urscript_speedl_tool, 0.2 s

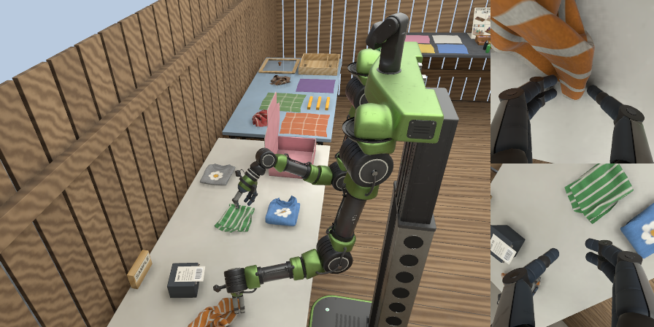R -84 1068 1259, -25 97 6, 74 15 66, 39, tips 0 -29 146, 12 28 147, -12 28 147. L -115 1282 921, 0 100 1, -13 -1 99, 45, tips 0 32 145, 12 -30 146, -12 -31 147. Base. Camera 1299, -4 56 82, 100 7 0

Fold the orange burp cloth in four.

speedl(in_tool([0.000, 0.000, 0.000, 0.00, 0.00, 0.00]), a=5) # right
rq_move(176) # right
set_thumb([0.000, 0.000, 0.000]) # right
set_index([0.000, 0.000, 0.000]) # right
set_middle([0.000, 0.000, 0.000]) # right
speedl(in_tool([0.000, 0.000, 0.000, 0.00, 0.00, 0.00]), a=5) # left
rq_move(167) # left
set_thumb([0.000, -0.012, -0.002]) # left
set_index([0.000, 0.009, -0.003]) # left
set_middle([0.000, 0.011, -0.002]) # left
set_base([0.000, 0.000, 0.00])
